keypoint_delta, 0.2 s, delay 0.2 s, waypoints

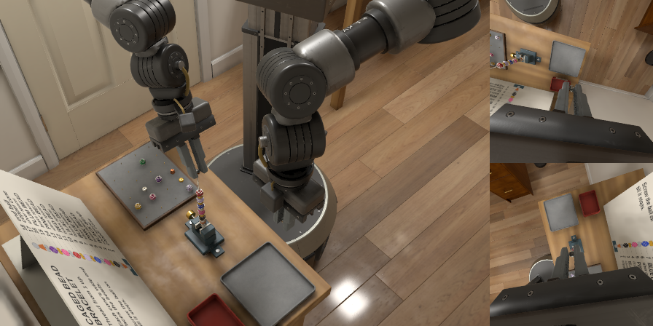R -91 794 628, 25 91 -32, -79 0 -61, 11. L 63 768 500, -1 100 0, 67 1 -74, 11. Base. Camera 1045, 0 78 63, 100 0 0

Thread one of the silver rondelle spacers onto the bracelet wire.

R500542500497500497504500503 L500501500493499508506499493 B501500500
